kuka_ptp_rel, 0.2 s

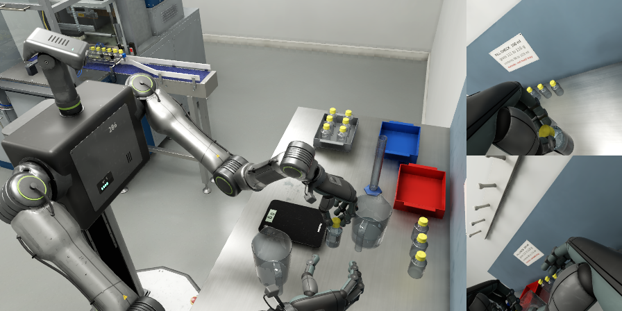R joints 45 16 69 84 -53 27, 830 -82 258, -5 99 -9, 100 5 3, 69, tips 18 14 148, 25 100 150, 5 101 149, -15 102 145, -33 104 130. L joints 63 -4 76 -19 -108 37, 806 90 225, -1 -2 -100, -89 -46 2, 17, tips 19 -39 148, 25 -73 150, 5 -73 149, -15 -67 145, -33 -69 130. Torso joints 807. Camera 896 -684 1073, -35 70 -62, 92 39 -8

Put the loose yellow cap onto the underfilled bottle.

R: PTP_REL {A1 -2.15, A2 -1.36, A3 0.29, A4 0.76, A5 2.15, A6 -0.69}
R: GRIP(68.5)
R: SET_thumb({thumb_x 0.3, thumb_y 2.3, thumb_z -0.1})
R: SET_index({index_x 0.0, index_y -2.4, index_z 0.0})
R: SET_middle({middle_x 0.0, middle_y -0.5, middle_z 1.1})
R: SET_ring({ring_x 0.0, ring_y -2.1, ring_z 0.0})
R: SET_little({little_x -0.3, little_y -1.3, little_z -0.1})
L: PTP_REL {A1 5.98, A2 -1.78, A3 -11.08, A4 -3.82, A5 -1.96, A6 13.68}
L: GRIP(1.5)
